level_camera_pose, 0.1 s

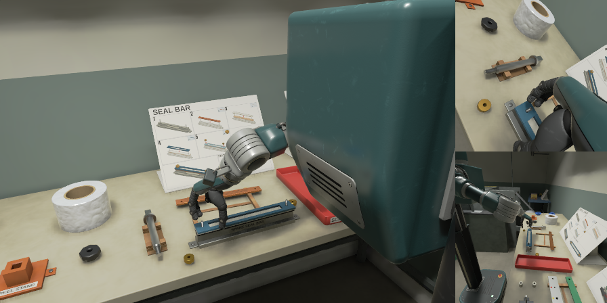R -66 436 649, -1 100 -2, -79 0 61, 63, tips 15 9 124, 23 87 126, 6 88 125, -10 40 66, -22 39 60. Camera 526, -2 37 93, 100 5 0
R484609412499600498421500561063t500500500i500500500m500500500r500500500l500500500

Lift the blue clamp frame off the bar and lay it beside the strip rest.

R490608417499600499431500572055t500506500i500501500m500501500
